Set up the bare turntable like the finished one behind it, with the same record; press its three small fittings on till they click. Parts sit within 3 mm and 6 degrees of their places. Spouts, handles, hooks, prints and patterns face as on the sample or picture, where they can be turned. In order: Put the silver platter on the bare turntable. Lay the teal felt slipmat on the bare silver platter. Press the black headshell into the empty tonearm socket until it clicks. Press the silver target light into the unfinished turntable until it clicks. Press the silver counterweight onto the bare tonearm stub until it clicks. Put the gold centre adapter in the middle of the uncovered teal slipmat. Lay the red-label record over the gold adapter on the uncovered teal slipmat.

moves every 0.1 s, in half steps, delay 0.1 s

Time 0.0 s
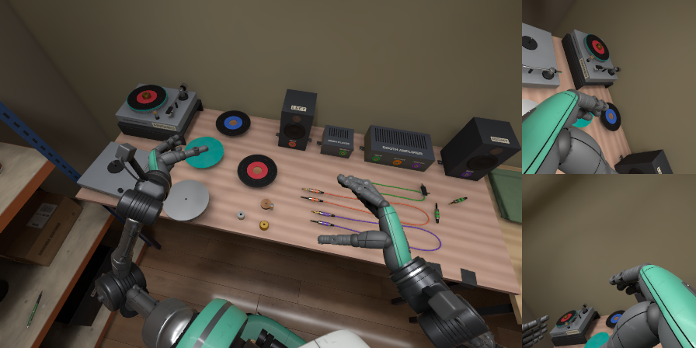C556 R532599297417530546537469587096t515488623i521606624m504606625r487607622l472604602e617657236 L453617350564521574576464445096t515512623i521394624m504394625r487393622l472396602e408672277

hold
R500492498e490504506 L498492498e512504512
R498476496e474502514 L496476496e531504531
R498462496e462494515 L496462496e545494541
R498458498e460490511 L498458498e551488543
R500466502e464494507 L500468500e555492541
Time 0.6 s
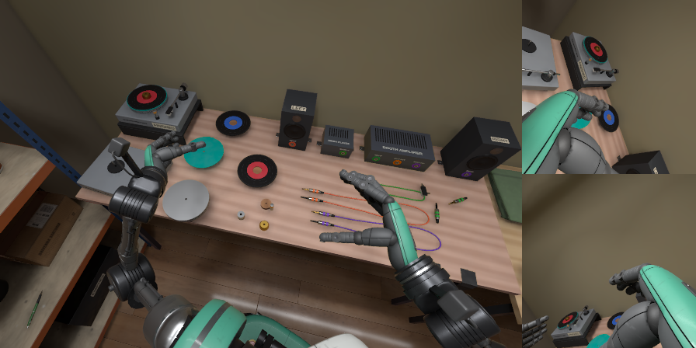C556 R532593297417530546537469587096t515488623i521606624m504606625r487607622l472604602e612656238 L452611350564521574575464445096t515512623i521394624m504394625r487393622l472396602e413671282

R504484504e468508509 L502484504500498500500e561506541
Re480514508 L504498504e545512531
R502502504 L504502504e520506516
hold
hold
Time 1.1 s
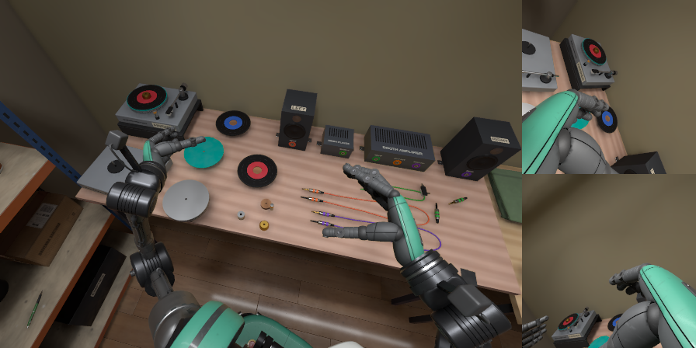C556 R533590298417530546537469587096t515488623i521606624m504606625r487607622l472604602e606657240 L453608351563521574576464446096t515512623i521394624m504394625r487393622l472396602e424672290

hold
B500502504
B500506513
B499513526
B498519538
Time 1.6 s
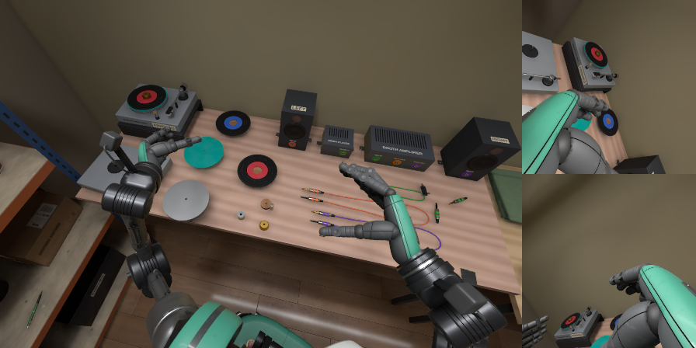C556 R530590298415530544535469588096t515488623i521606624m504606625r487607622l472604602e604657242 L449608349562521576577464447096t515512623i521394624m504394625r487393622l472396602e422672290

R490500502 B498525549
B497529558
B497534567
B496536574
B496539579
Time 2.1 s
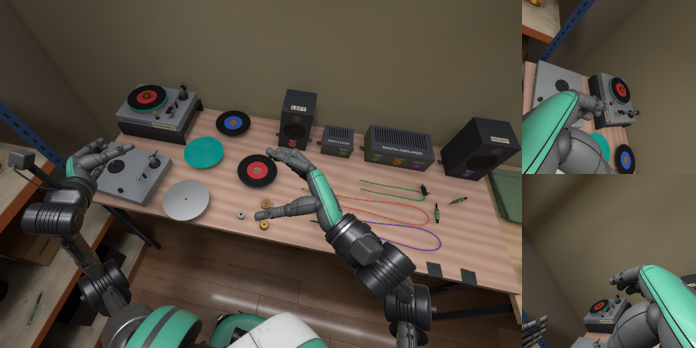C556 R497590306408530527517469594096t515488623i521606624m504606625r487607622l472604602e584657264 L408608340545521587586464464096t515512623i521394624m504394625r487393622l472396602e396672278

B495540581
B495540581
B495539580
B496538577
B497536572
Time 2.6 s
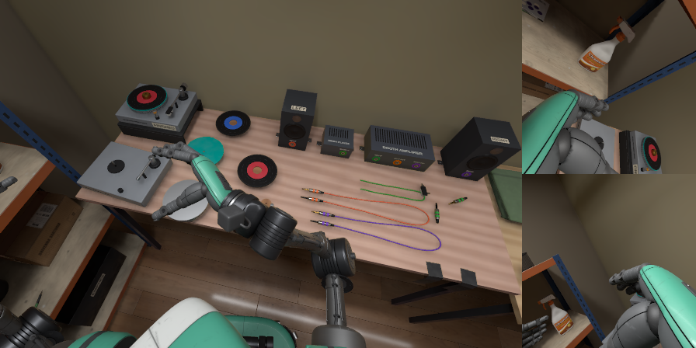C556 R449590306405530499489469594096t515488623i521606624m504606625r487607622l472604602e545657290 L353608313519521596593464490096t515512623i521394624m504394625r487393622l472396602e361672250

B497532564
B497527555
B498522545
B499517534
B499511521
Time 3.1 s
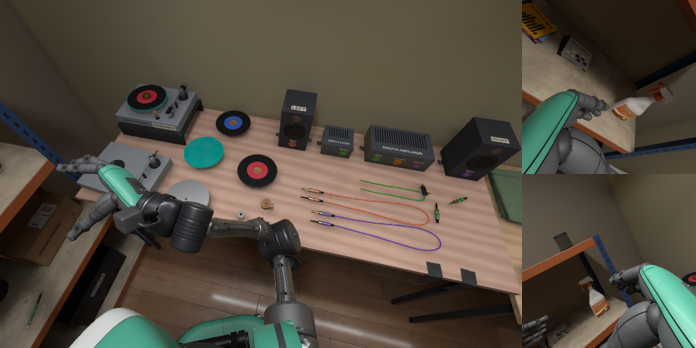C556 R416590296407530480470469590096t515488623i521606624m504606625r487607622l472604602e511657302 L321608284499521598593464509096t515512623i521394624m504394625r487393622l472396602e341672222

B500504509
hold
hold
hold
hold
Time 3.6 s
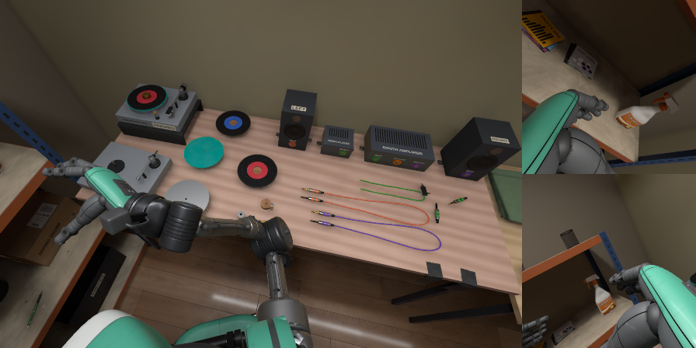C556 R413590296407530478468469590096t515488623i521606624m504606625r487607622l472604602e505657303 L319608281496521598593464511096t515512623i521394624m504394625r487393622l472396602e338672217

hold
hold
hold
hold
R504508506496502498500t500505501i500495501m500494500r500495500l500496502e512498502 L508506508496502500500t500495501i500505501m500506500r500506500l500504502e496496486
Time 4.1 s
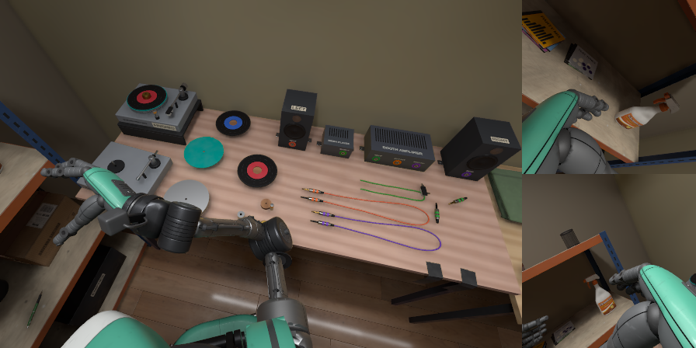C556 R413590295407530478468469590096t515488623i521606624m504606625r487607622l472604602e505657303 L318608280496521598593464511096t515512623i521394624m504394625r487393622l472396602e338672217

R506520512490504494500t500511501i500489501m500489500r500489500l500492504e526494504 L514516518494502498500t500489501i500511501m500511500r500511500l500508504e492488472
R512536524482508488500t500511501i500488501m500488500r500488500l500492504e538490503 L529528532488504496500t500489501i500512501m500512500r500512500l500508504e489482466
R521550538474514482500t500512500i500488500m500488500r500488500e538496501 L545540545482506494500t500488500i500512500m500512500r500512500e488476478
R527564552468518479500t500512500i500489500m500488500r500488500l501494503 L561550559478508492500t500488500i500511500m500512500r500512500l501506503
R529578560464520475500t500512500i500489500m500488500r500488500l501490503 L571560569474510490500t500488500i500511500m500512500r500512500l501510503
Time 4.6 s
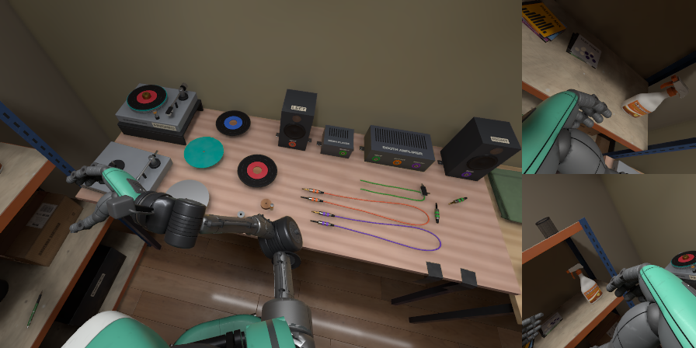C556 R416599301409535480473486595074t515502624i521590626m504592625r488592622l472596607e512656304 L326615288500531595592463512074t515498624i521410626m504409625r488408622l472404607e336668212

R531580561462522473500t500502500i500500499m500499500r500494500 L575562571472510490500t500498500i500500499m500501500r500506500
R531580561462524475500t500510500i500496500m500498500r500495500l500491501 L579562567472512490500t500490500i500504500m500502500r500505500l500509501
R529576558464526477500t500501500i500498500m500498500r500498500l500498500 L577560561474512490500t500499500m500502500r500502500l500502500
R527572554468524477500t500504500i500494500m500495500r500496500l499496500 L573558557476510490500t500496500i500506500m500505500r500504500l500504500e486444528
R527574556468526477500t500501500m500495500 L571560559476510488500t500499500m500505500r500502500e503482570
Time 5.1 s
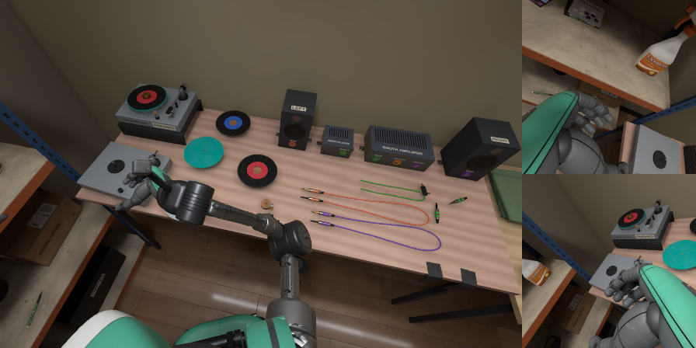C556 R424620317414548484494522597055t515513624i521582625m504583625r488582622l473584609e518659302 L346632304511552584590458514055t515487625i521418625m504417625r488418622l473416609e331654213

R529578562466528477500t500511499i500495500m500498500 L573562567474512488500t500489499i500505500m500502500
R529582564464532477500t500499500i500499500l500501500 L579564575472512488500t500501500i500501500l500499500e530524612
R529582564466532477500t500499500m500499500l501500500e520486500 L579564577474512488500t500501500m500501500l499500500e532508599
R531582561468534477500e530476503 L579564573474512488500e533500585
R533582559468536479500l500499500e528472504 L579566571474512488500l500501500e539504581
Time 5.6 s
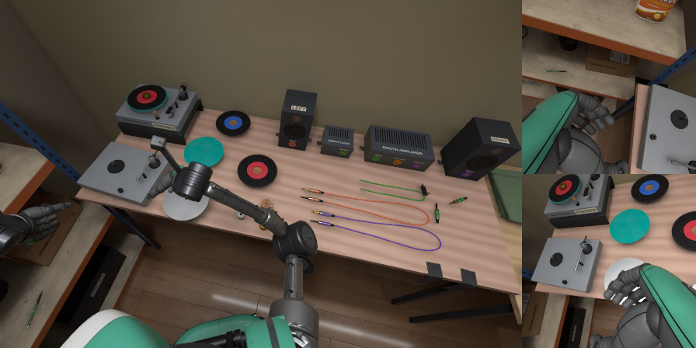C556 R432641333421561489526549583050t515515624i521579625m504580625r488579622l473582609e522659301 L366649322525569568587453516049t515485624i521421625m504420625r488420622l472418609e336654236

R531580559468536479500e514476504 L577566571474512486500e547508581
R529580564470536479500e506476506 L577568573474514486500
R529582564470538481500e494486506 L577568575476514486500
R531582563472540482500e482496504 L577566575476512486500
R531582559472542482500e472502504 L577566573476512486500
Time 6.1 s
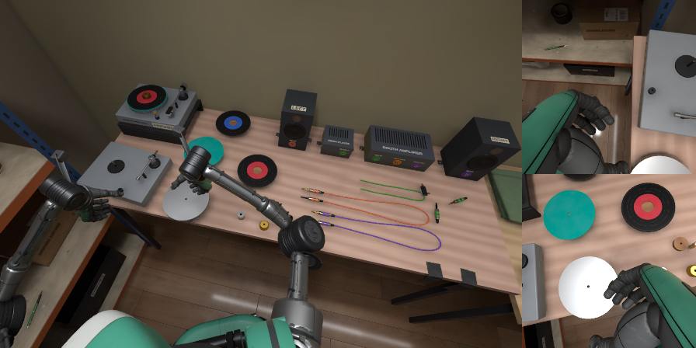C556 R441663349430571495559562552050t515514624i521579625m504579625r488579622l472581609e525653303 L388667340540579547584448517050t515485624i521421625m504421625r488420622l473418609e349657257

R529582560474542482500 L577566571476512486500e567482561
R527574556478538482500 L569562565478510486500e563474555
R523562548482534486500 L557552559484508488500e563478547
R517548534486526490500 L543542543488508490500
R510532522492518494500 L528524528492506494500
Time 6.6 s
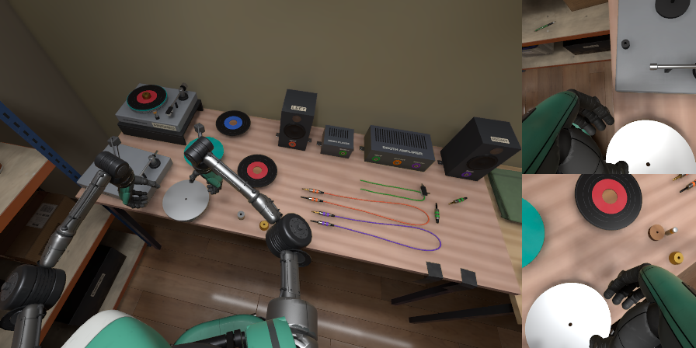C556 R448682363440580500579559516050t515514624i521579625m504579625r488579622l472581609e517653304 L406683355552582526580443521050t515485624i521421625m504421625r488420622l473418609e367653272

R506516510496508496500 L514512514496502496500
hold
L500500500
hold
R500500500
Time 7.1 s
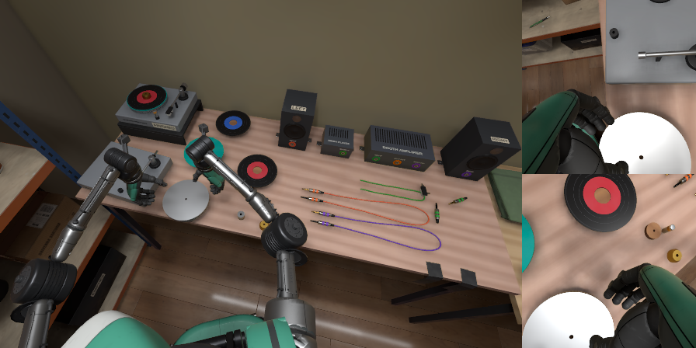C556 R450686365442581501581558510050t515514624i521579625m504579625r488579622l472581609e514653304 L409686358554581522579442521050t515485624i521421625m504421625r488420622l473418609e373652275

R498506502 L498506500
R496516504 L498514502
R492534508500502500500 L496532506
R488552512 L496548508
R486564514 L496558508
R486566514 L496556508
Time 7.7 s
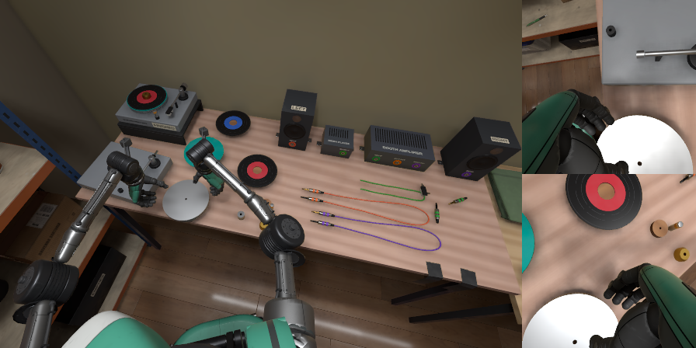C556 R448692367442581501581558509050t515514624i521579625m504579625r488579622l472581609e512655304 L409692359554581522579442521050t515486624i521421625m504421625r488420622l473418609e373655275

R492554510 L496544506
R494536504 L498530504
R498518502 L500514502
L500506500
hold
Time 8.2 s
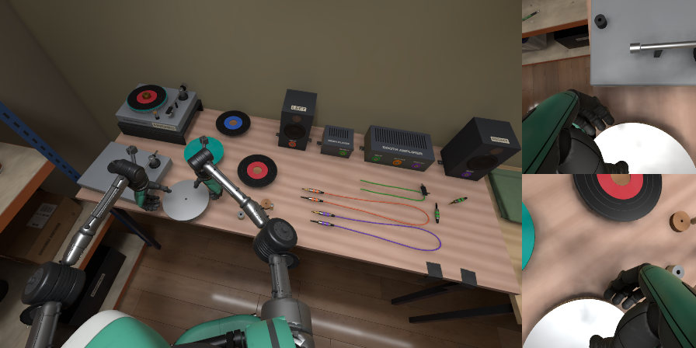C556 R446704369442581501581558509050t515514624i521579625m504579625r488579622l472581609e508659302 L408702361554581522579442521050t515486624i521421625m504421625r488420622l473418609e375658275

hold
R500508500 L500506498
R500516500 L500516498
R498526498 L500526500500500502500
R498530498 L500532502
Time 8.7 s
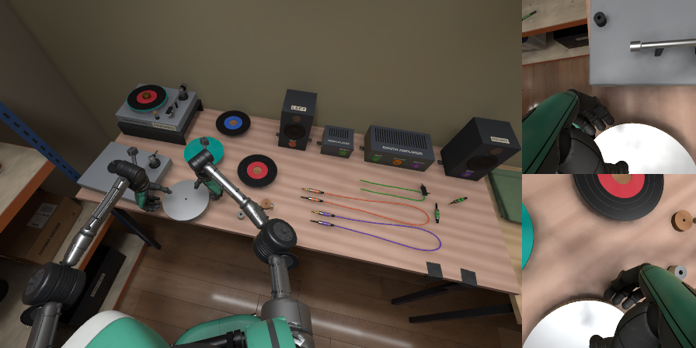C556 R446706370442581502581558509050t515514624i521579625m504579625r488579622l472581609e508660302 L408704360554581522579442521050t515486624i521421625m504421625r488420622l473418609e375659274

R498532498 L502534500
R498530498500498500500 L502532498
R492520498 L508522500
R488512498 L512510502
R486504496 L514504504
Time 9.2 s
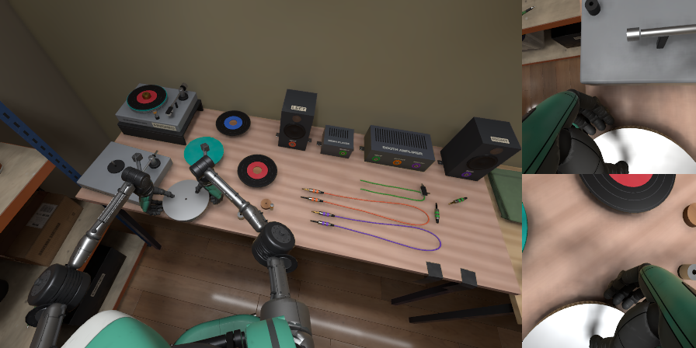C556 R445714369442581501581558510050t515514624i521579625m504579625r488579622l472581609e507663301 L408712361553582522579442521050t515486624i521421625m504421625r488420622l473418609e376662274

R486502496 L514504504
R488502496 L512502502
R490502498 L510500502
hold
L504498500
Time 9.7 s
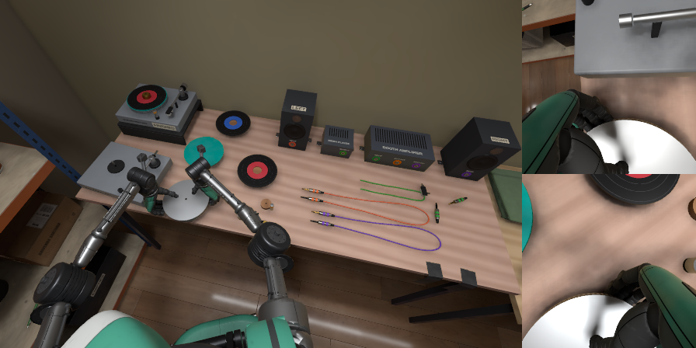C556 R442715369442581501581558510050t515514624i521579625m504579625r488579622l472581609e504663301 L412713361553582523579443521050t515486624i521420625m504421625r488420622l473418609e379662275

hold
R500498498
hold
Rt500503500i500497500m500497500r500497500l500498500 L500498500t500497500m500503500r500503500l500502500
R500494500t500505500i500495500m500495500r500495500l500496500 L500494500t500495500i500500501m500505500r500505500l500507500
R500486500m500495500r500495500 L500486500i500500501m500505500r500505500l500504500e494488502
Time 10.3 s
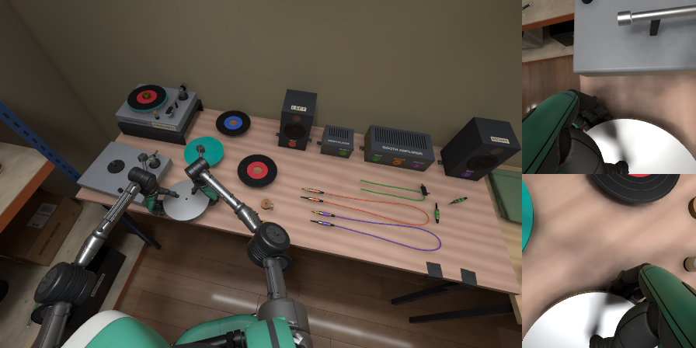C556 R442715369442581501581558510049t515515624i521579625m504579625r488579622l472581609e504663301 L412713361553582523579442521049t515485624i521420625m504421625r488420622l473419609e379662275

R498470500t500504500i500501500m500495500r500495500l500501500 L500470500t500496500i500501500m500505500r500499500l500504500
R494456500t500504500i500501500m500495500r500501500 L498456498500498500500t500496500i500500499m500500499r500499500l500504500
R488444500500496500500t500504500e492470510 L492446494500496500500t500496500m500499500
R480438500500492500500t500502500i500498500m500499500r500499500e484462512 L484438494500492500500t500499500i500502500m500502500r500501500l500499500
R472430502500490500500t501511498i500492499m500497499r500498499 L474430492500490500500t501489498i500508500m500506499r500502500l501500500
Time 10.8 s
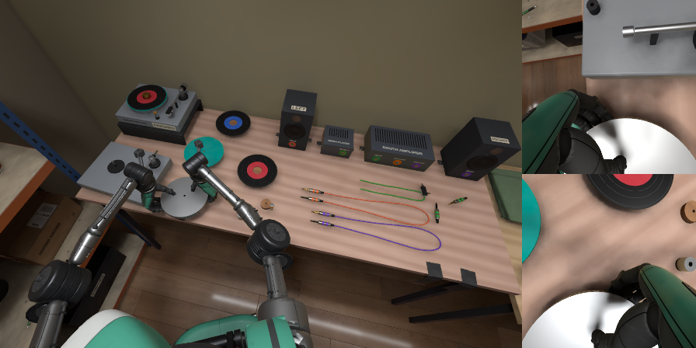C556 R441707369442581500581558510039t515521624i521579625m504572626r488576622l472581609e504659302 L411705361553582523579442522042t515479624i521419625m504424625r487421622l472425609e377659275

R464428505500488498500t502520494i500486498m500495498r500497499 L470426493500488500500t502478494i500515499m500509498r500504499l500501500
R464428505500488498500t502520494m500494498r500496499 L470428491500488500500t503470490i499518497m500510497r500505499l500501500
R466436503500488500500t501520494i499485498m500493498 L474436492500488500500t501481493i499515497
R476454502500492500500t500517495 L482452494498492500500t500488497i499514498m500510498l500501500
R484470500502494498500t500515496m500493498 L490468496498494502500t500492498i500512498
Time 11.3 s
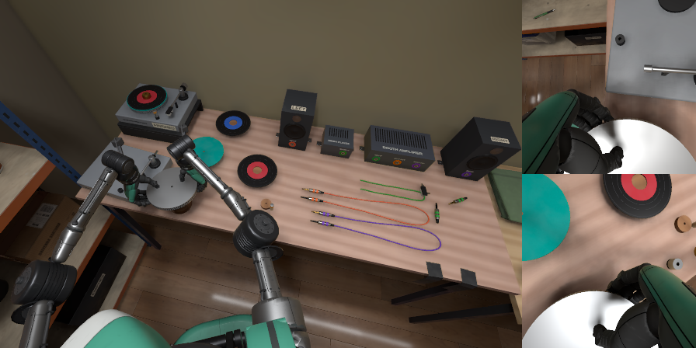C556 R432690370441581494579559518032t516527623i521578625m504571625r487574621l472581609e495648304 L404688360551581529576442530028t516468622i521422626m504427625r487424621l472425609e372653275

R492486498t500513497i500487498 L498484498t500494499m501509498
R496494498t500512497i500488498 Lt499495499i500510498m501506498
Rt499511498m500495499 Lt499497500i500508499
Rt499510498i500489499 Lt499498500i500507499r500501500
Rt499509498 Lt499499500
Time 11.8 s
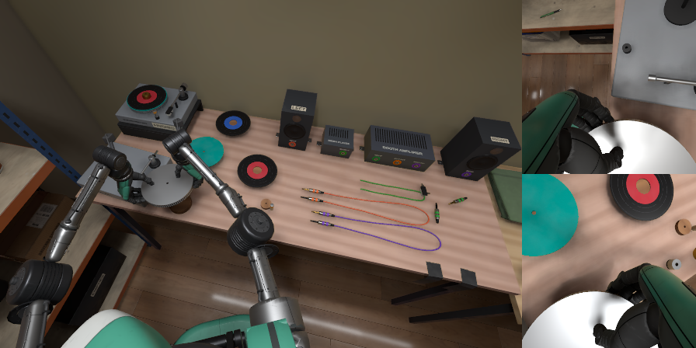C556 R431686371441580493578559520032t516527623i521577625m504570625r487574621l472581609e492645303 L402684360551581530574441532029t516469623i521422626m504428626r487424621l472426609e371652275

Rt498508498i500490498 Lt499500500 B502501502
Ri500490498 Li500507499 B507502504
Rt498507499m501496499 L504500500m500505498 B512503507
Ri500491499 Lt499497500i499508499 B517503509
Lt499496499m500506498 B521504512
B525506515
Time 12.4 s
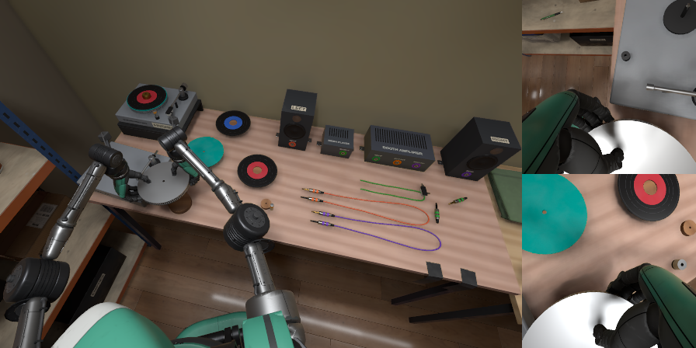C556 R426685374441580492578559521032t516527624i521577625m504570625r487573621l472581609e489645308 L397684362550581531574442533030t516470623i521423626m504428626r487424621l472426609e368652277

Rt498506499 Li500509499 B528507517
B532508519
B534508521
Rt498505499i500492499r500499500 Lt499495499 B536509522
B537509522
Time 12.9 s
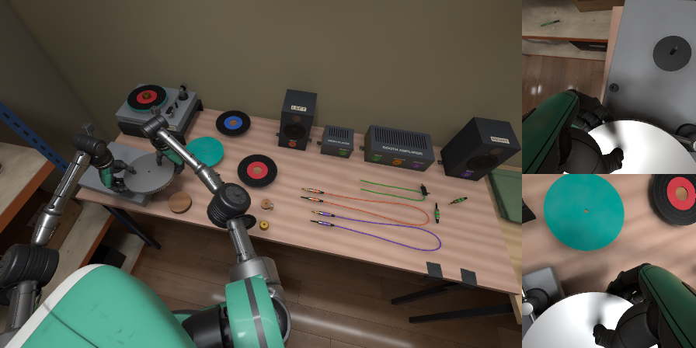C556 R409685386442580488576559526032t516527624i521577625m504570625r487573621l472581609e476645324 L381684372548581534572442538030t516470623i521423626m504428626r487424621l472426609e357652285

Rt497505499 B538509522
B538509523
B537509522
B536509521
B534508520
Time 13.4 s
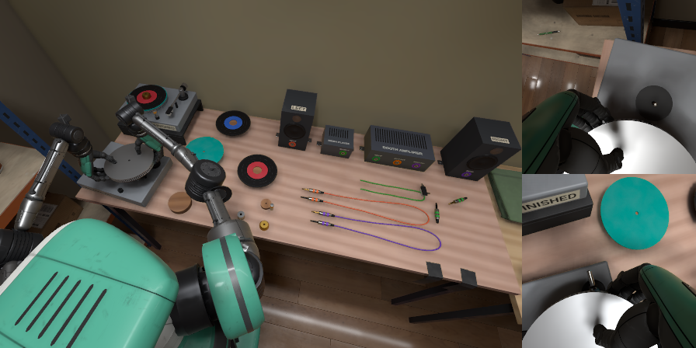C556 R386686399443580484574559532032t516527624i521577625m504570625r487574621l472581609e458645343 L359684384545581538568442544030t516470623i521423626m504428626r487424621l472426609e343652295

B531507519
B528506517
B524506515
B520505512
B515504509
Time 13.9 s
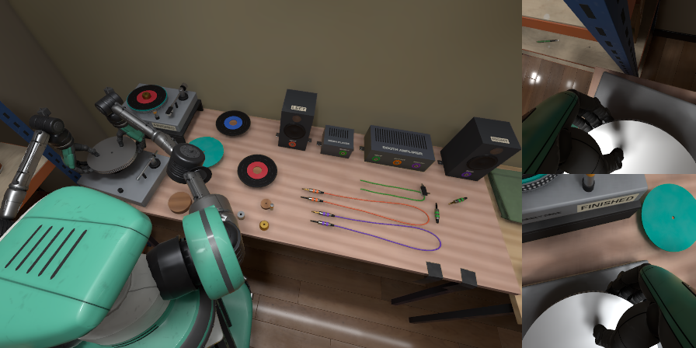C556 R367686409444580480572559537032t516527624i521577625m504570625r487574621l472581609e442645357 L341684391542581541565442548030t516470623i521423626m504428626r487424621l472426609e331652302

Lt499496499 B511502506
B506501504
hold
hold
hold
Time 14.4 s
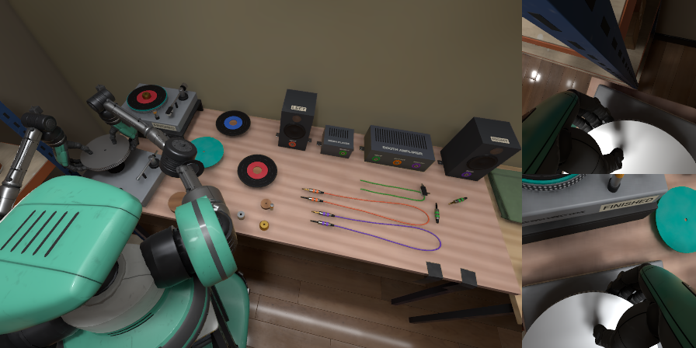C556 R361686412444580479571559538032t516527624i521577625m504570625r487574621l472581609e437645361 L335684393541581541564442550030t516470623i521423626m504428626r487424621l472426609e327652304

hold
hold
hold
hold
hold
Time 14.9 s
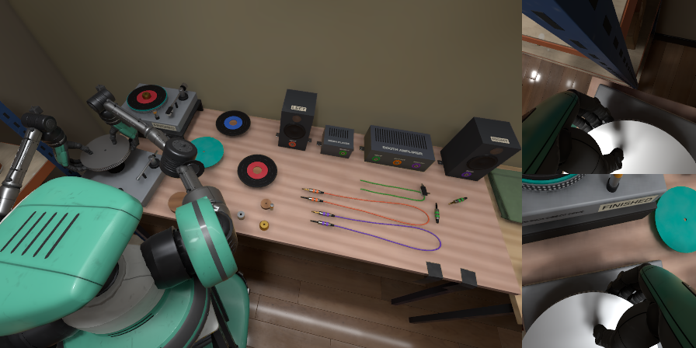C556 R361686411444580479571559538032t516527624i521577625m504570625r487574621l472581609e437645361 L336684393541581542564442550030t516470623i521423626m504428626r487424621l472426609e327652304

R498510492506500498500 L506506496502502504500
R498522488508500502500 L506518492506502508500
R498536486508498502500 L504532490506500508500
R498540486508498502500 L504538492504500506500
R500542490 L506538494502502504500
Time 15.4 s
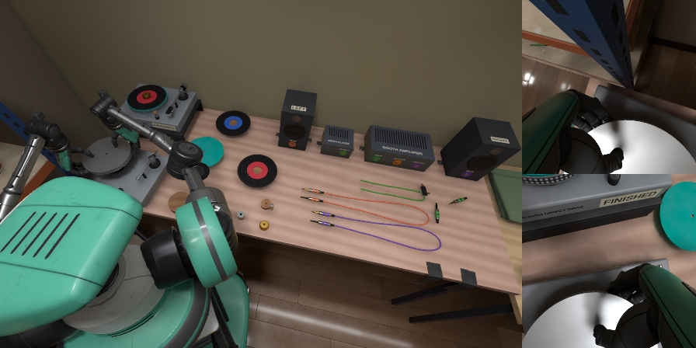C556 R361690410442580481569560541032t516527624i521577625m504570625r487574621l472581609e441649362 L335689392539581545566442547030t516470623i521423626m504428626r487424621l472426609e325655301

R500538494 L506534498
R500530496 L506528500
R498526496 L504524502
R498522496 L504520500
R500524496 L506522500
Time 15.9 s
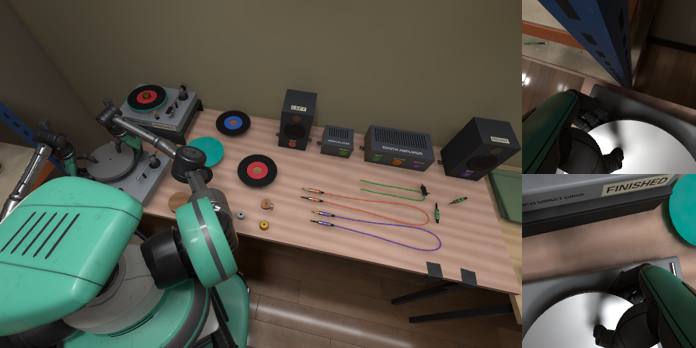C556 R361698409442579482569560541032t515527624i521577625m504570625r487574621l472581609e443654362 L335696391538580546567442546030t516470623i521423626m504428626r487424621l472426609e324660298

R500518496 L506516502
R500514496 L506510502t498495499i499510498m501507497
L506504500
Lr501502500
Lm500507498
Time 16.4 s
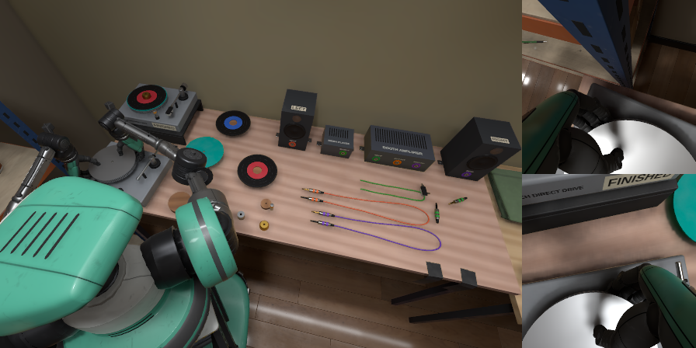C556 R361702409442579482569560541032t515527624i521577625m504570625r487574621l472581609e443656361 L335700391539580546567442546029t516470623i521423625m504428625r487424621l472426609e324661298

hold
Rt498503499i500493499m500497499r501499500 Lt499495499i500507499m500505498r500501500
R502500500t499501500i500498500m500499500 L504500500t500498500i500503500m500502500
R504500502t500499500i500501500m500501500r500501500l500501500 L500500498t500501500i500499500m500499500r500499500l500499500
R508500504t500499500i500502500m500502500l500502500 L498500496t500502500i500499500r500498500l500498500
R510500504t500498500i500502500m500502500r499503500l500503500 L494498492t500503500i500498500m501498500r500497500l500497500
R512500506t500497500i500502500m500503500r500503500l500503500 L492498492t500503500i500498500m501498499r500497500l500497500
R510498506t500497500i500503500m500503499r500504500 L492498492i500498500m501498499
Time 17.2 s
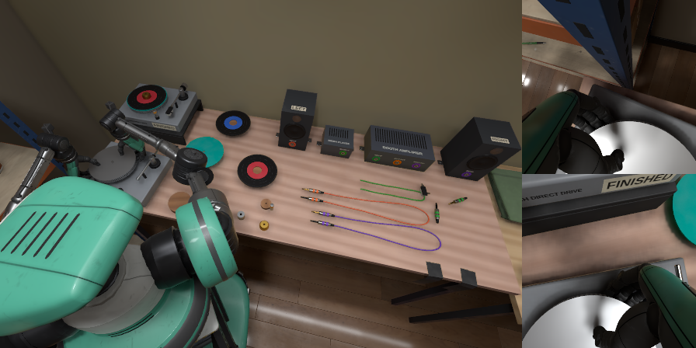C556 R362702410442580483569559542037t515525624i521579626m504573626r487576622l472584609e443656361 L335700390538581545567442546034t516472623i521420626m504425626r488422622l472424609e324662297

R510496506i500502500r500502500l500499500 L492498492m500499499r500501500
R510496506l500498500 L492498492t500501500i499500500r500502500l500499500
R508494504r500499500l500496500 L494496494i500502500
R506490504i500498500m500498500r500498500l500496500 L494492494t500506501i500503500
R506478504t500497500i500496500m500501500l500496500 L496478496t499507501i501504500
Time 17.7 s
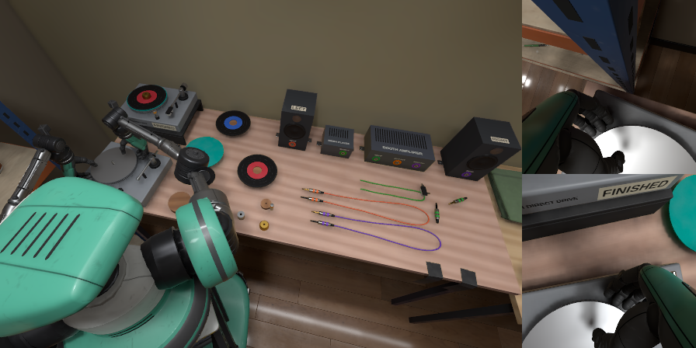C556 R364701411443580483569558542041t515522624i521581626m504576625r487578622l473582609e444656362 L333699389538581545567442546037t516474623i520420626m504423625r488423622l472422610e323662296

R504466502t500496501i500496500 L496464496t499507501
R502452500t500496501l500499500 L498450498
R502448500 L498446498t500503501e494472506
R502464500t500498500 L500464500
L500486500l500499500
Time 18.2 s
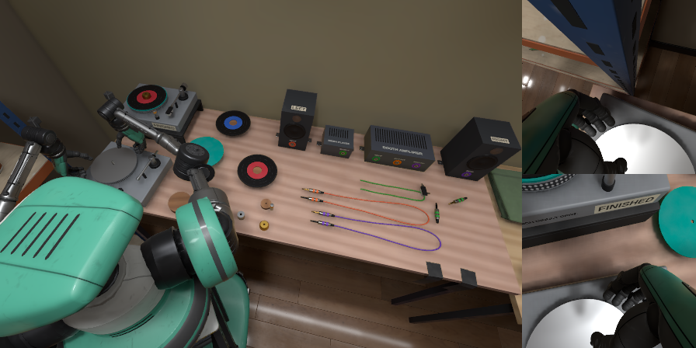C556 R365691412443580483569558542044t515518625i521577626m504577625r487577622l473579609e445653363 L332689388538581545567443546044t515482624i521423626m504423625r488423622l472422610e322658296

R500500498
hold
R502498500t500503500i500497500m500498500r500497500l500498500 Lt500496500i500503500m500502500r500503500l500502500
R508492498500504500500t500505500i500494500m500495500r500495500l500496500 L504494500500504500500t500494500i500505500m500505500r500505500l500507500
R518484492500508500500t500505500r500495500l500496500 L508488502500508500500i500505500r500505500l500509500
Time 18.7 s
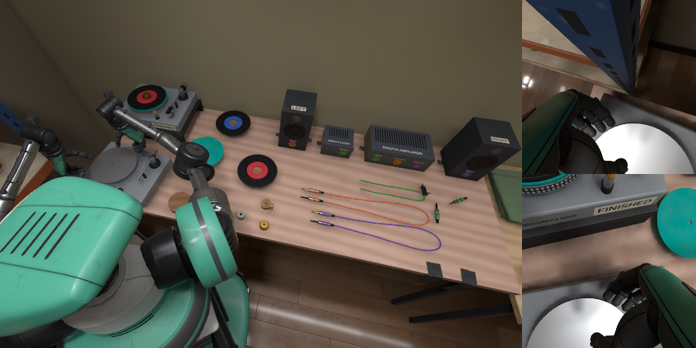C556 R365690412443580483570558542043t515518624i521576626m504576625r487576622l473578609e445652363 L332688388538581545567443546042t515481625i521425626m504424625r488424622l472422610e321657297

R536480483500514498500t500505500i500494500m500495500r500495500l500496500e540506513 L516484506498518500500t500495500i500506500m500504500r500505500l500504500
R554478477498520498500t500504500i500495500m500495500r500495500l500496500 L522482512496526500500t500496500i500505500m500504500r500505500l500503500
R566482473496526498500t500504500l500496500 L528482514496532498500t500498499i500502499m500501500
R568488471496528498500t500506499i499496499m500499500l500497500 L530486513496534498500t500490498i500505499m500503500
R554496477496522498500t500501500i500499500m500499500 L524492510498528498500t500499500i500501500m500499500
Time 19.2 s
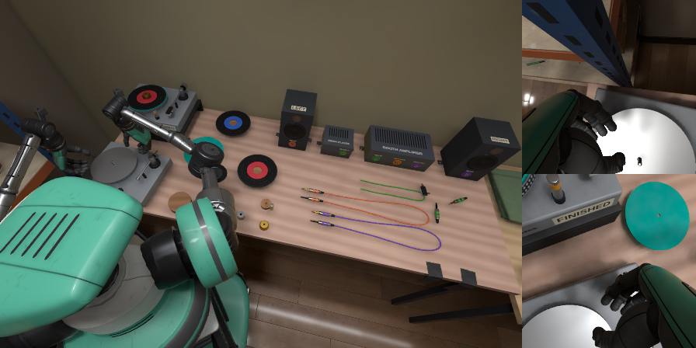C556 R377686407442581492576558529029t515525624i521568626m504568625r487568622l473572609e456655366 L337685390547581534575443533029t515475624i521432625m504430625r488432622l472429610e323654300

R536498483498514498500t500501500 L516498506500518498500t500494499i500504500m500502500
R518500492t500499500i500501500 L506500502500508498500t500504501i500498501
hold
L500498500
hold
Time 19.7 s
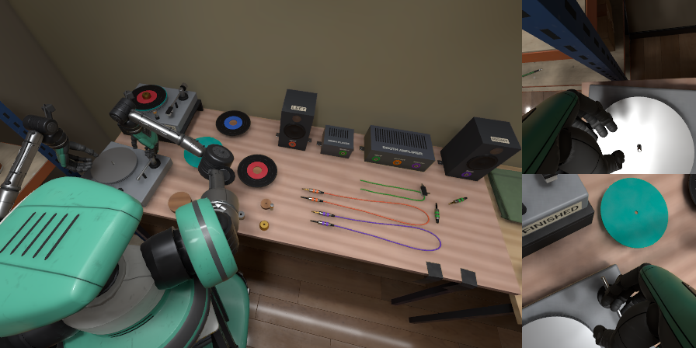C556 R383686404442581496579557521026t515526624i521567625m504568625r487568622l473571609e463658366 L340684391552581528578442525026t515473624i521433626m504432625r488432622l472430610e325653302

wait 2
B500499496
B501496485
B503492469
B505489453
B506486441
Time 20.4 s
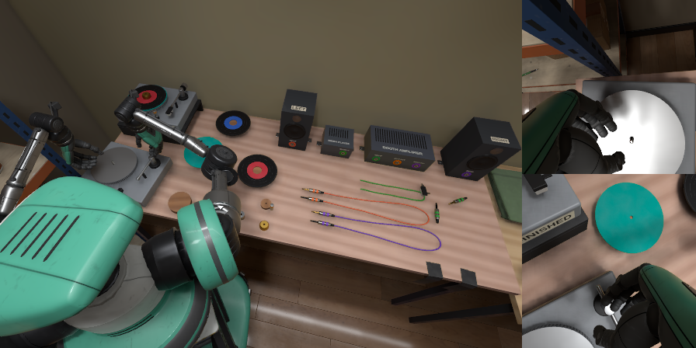C556 R390685407442582499580557518027t515526624i521567625m504568625r487568622l473571609e468658366 L346684395553581526579442521027t515474625i521432626m504432625r488432622l472430610e328653307

B506483432
B506481427
B506482427
B505483431
B505486440
